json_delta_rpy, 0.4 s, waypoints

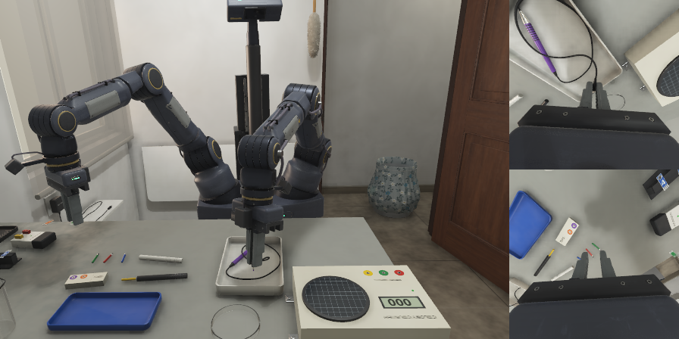R 498 -466 128, 0 0 -100, -71 -70 0, 22. L 624 -63 64, 18 -9 -98, 80 59 9, 7. Camera 1217 -98 454, -95 7 -31, 8 100 -3

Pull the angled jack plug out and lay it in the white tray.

{"right": {"position": {"x": -0.1, "y": 0.1, "z": 0.1}, "rotation": {"roll": -0.1, "pitch": 0.0, "yaw": 0.0}}, "left": {"position": {"x": 5.3, "y": 20.1, "z": -29.8}, "rotation": {"roll": 1.0, "pitch": 1.5, "yaw": 1.3}, "grip": 0.00}}
